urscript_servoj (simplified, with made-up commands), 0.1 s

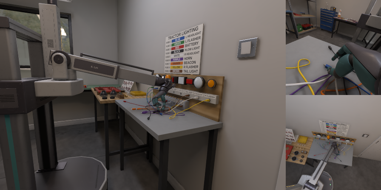R joints 2 78 256 -38 -112 167, 673 -168 823, 3 -48 -88, -96 -26 11, 10, tips 15 27 122, 15 68 123, 6 36 87, -9 31 78, -18 32 70. Torso joints 634. Base. Camera 341 -1054 1074, 23 96 -17, 97 -23 2
servoj([0.0420, 1.3604, 0.256, -0.6581, -1.9627, 2.9108])
rq_move(227)
set_thumb([0.015, 0.027, 0.122])
set_index([0.015, 0.068, 0.123])
set_middle([0.006, 0.036, 0.087])
set_ring([-0.009, 0.031, 0.078])
set_little([-0.018, 0.032, 0.070])
set_torso([0.634])
set_base([0.000, 0.000, 0.0000])

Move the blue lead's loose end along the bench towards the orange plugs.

servoj([0.0478, 1.3375, 0.263, -0.6418, -1.9563, 2.9432])
rq_move(229)
set_thumb([0.014, 0.027, 0.122])
set_ring([-0.009, 0.031, 0.077])
set_little([-0.018, 0.032, 0.071])
set_base([0.000, 0.000, -0.0001])
